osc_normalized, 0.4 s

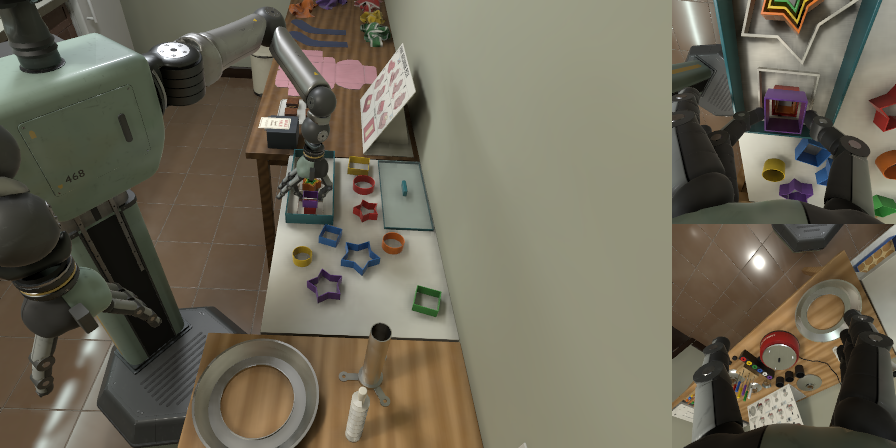R 440 -205 355, 0 0 -100, 0 100 0, 126, tips 0 -75 145, 23 74 147, 0 74 147, -23 74 147. L 244 486 73, -4 -3 -100, 79 61 -5, 43, tips 0 32 145, 23 -93 136, 0 -29 146, -23 -93 136. Base. Camera 860 -241 896, -41 58 -70, 79 61 5

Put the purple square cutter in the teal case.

[0.000, 0.000, 0.000, 0.000, 0.000, 0.000, -1.00, 0.000, 0.000, 0.000, 0.000, 0.000, 0.000, 0.000, 0.000, 0.000, 0.000, 0.000, 0.000, -0.002, -0.002, -0.155, 0.000, 0.000, 0.000, 0.55, 0.000, 0.000, 0.000, 0.000, 0.000, 0.000, 0.000, 0.000, 0.000, 0.000, 0.000, 0.000, 0.000, 0.000, 0.000]
